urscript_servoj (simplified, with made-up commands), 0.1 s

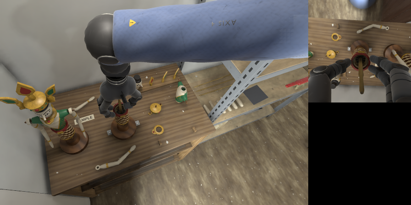R joints 111 11 -118 85 -67 22 71, 847 35 204, 1 1 -100, -4 100 1, 49, tips 0 -35 176, 15 37 178, -15 36 178. Torso joints 627. Base. Camera 528 70 801, 44 -23 -87, -33 -94 9
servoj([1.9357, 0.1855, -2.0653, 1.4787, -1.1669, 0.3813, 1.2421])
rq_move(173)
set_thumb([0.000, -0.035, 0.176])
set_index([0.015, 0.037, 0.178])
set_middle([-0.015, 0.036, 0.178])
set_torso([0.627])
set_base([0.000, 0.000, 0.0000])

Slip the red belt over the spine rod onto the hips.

servoj([1.9332, 0.1856, -2.0654, 1.4788, -1.1654, 0.3782, 1.2428])
rq_move(198)
set_thumb([0.000, -0.028, 0.175])
set_index([0.015, 0.032, 0.177])
set_middle([-0.015, 0.030, 0.177])
set_base([0.000, 0.000, -0.0002])
